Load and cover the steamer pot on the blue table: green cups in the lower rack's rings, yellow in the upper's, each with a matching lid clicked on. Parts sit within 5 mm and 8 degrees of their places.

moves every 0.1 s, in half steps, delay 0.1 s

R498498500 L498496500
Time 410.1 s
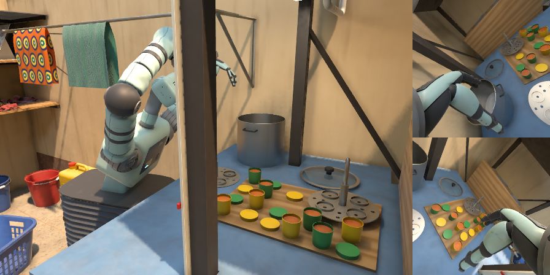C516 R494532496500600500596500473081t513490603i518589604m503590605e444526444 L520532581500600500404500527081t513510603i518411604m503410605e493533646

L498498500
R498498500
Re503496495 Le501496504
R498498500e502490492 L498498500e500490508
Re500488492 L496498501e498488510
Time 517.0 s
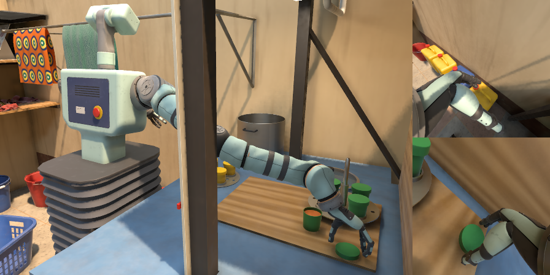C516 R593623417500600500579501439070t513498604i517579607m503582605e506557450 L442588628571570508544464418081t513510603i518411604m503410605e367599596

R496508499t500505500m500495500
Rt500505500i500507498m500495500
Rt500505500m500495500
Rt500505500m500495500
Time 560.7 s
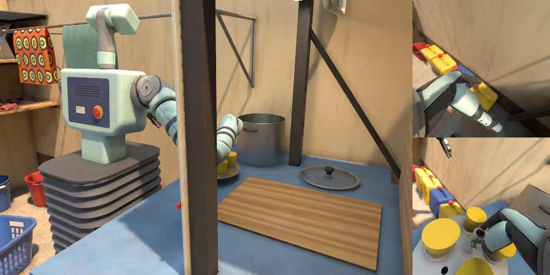C516 R510603548467594509515496599008t512526604i513554605m505538553e498572453 L442588628571570508544464418081t513510603i518411604m503410605e367599596

R496430507e532472505
R497418514e543460508
R500410520e554450514
R498406526e559444521
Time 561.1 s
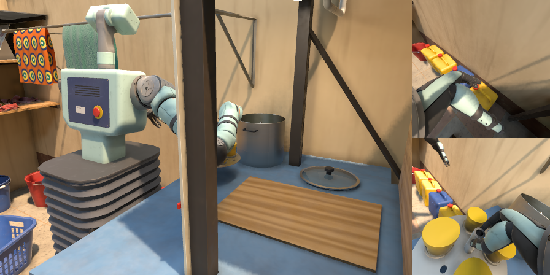C516 R510590550467594509516496599008t513526604i513554605m505538553e505566454 L442588628571570508544464418081t513510603i518411604m503410605e367599596

R498406534e561440530
R501408541e561436538
R504412548e559432546
R507418553e554432553
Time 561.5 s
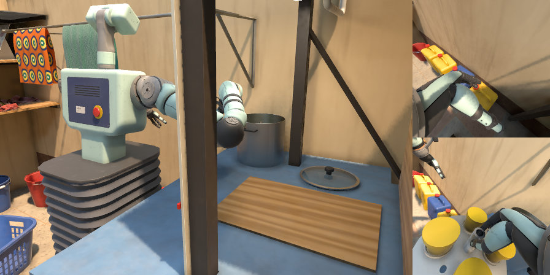C516 R510571558467594509515496599008t513526604i513554605m505538553e518552461 L442588628571570508544464418081t513510603i518411604m503410605e367599596

R510426558502504500500e545432555
R511434560502512500500e536428549
R516444557502520500500
R519456553502528498500
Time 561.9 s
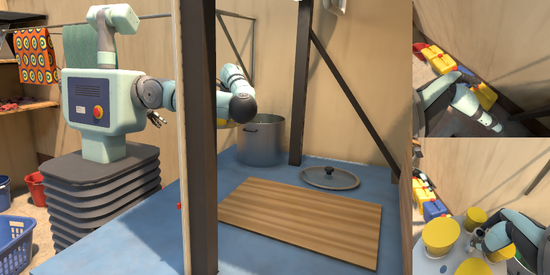C516 R513556570467594509519497598008t513526604i513554605m505538553e528536473 L442588628571570508545464418081t513510603i518411604m503410605e366599596

R520464550502534498500
R522470546502538500500
R528478541502538500500
R530484540502538498500
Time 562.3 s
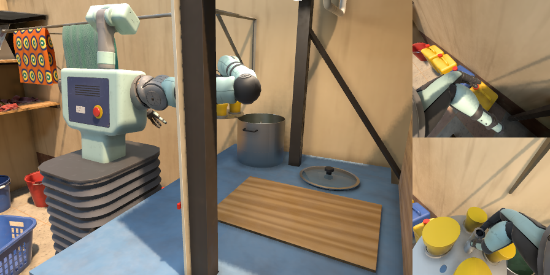C516 R518549582470594517542497591008t513526604i513554605m505538553e532524481 L442588628571570508545464418081t513510603i518411604m503410605e366599596

R534486538502538498500
R537488535500538498500
R540492532500538500500
R540494530500536500500
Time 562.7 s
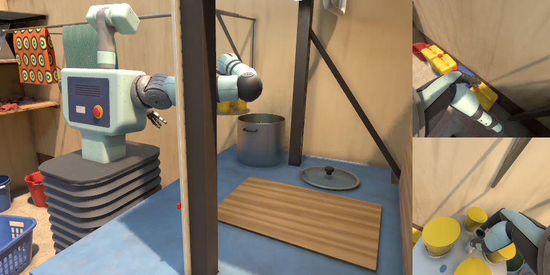C516 R527548591476594525566497575008t513526604i513554605m505538553e535524490 L442588628571570508545464418081t513510603i518411604m503410605e366599596

R544496524500536498500
R547496519500538498500e506518536
R548496513500538498500
R549498511500538498500
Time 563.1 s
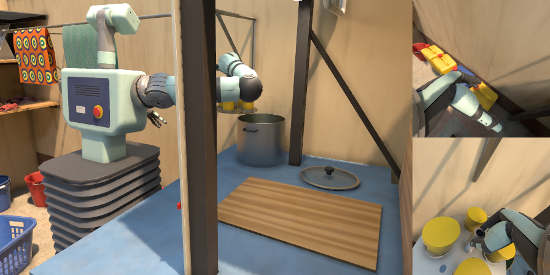C516 R537548597483594531584498554008t513526604i513554605m505538553e536527499 L442588628571570508545464418081t513510603i518411604m503410605e367599596

R549498509500538498500
R548502507500536498500
R549502503500536498500
R549502501500538498500
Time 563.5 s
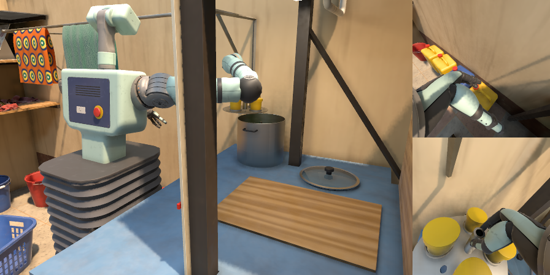C516 R549549599492594534596498529008t513526604i513554605m505538553e537528504 L442588628571570508544464418081t513510603i518411604m503410605e367599596

R550504497500538498500
R548508496498536498500
R542510495498532500500
R532510493500530500500
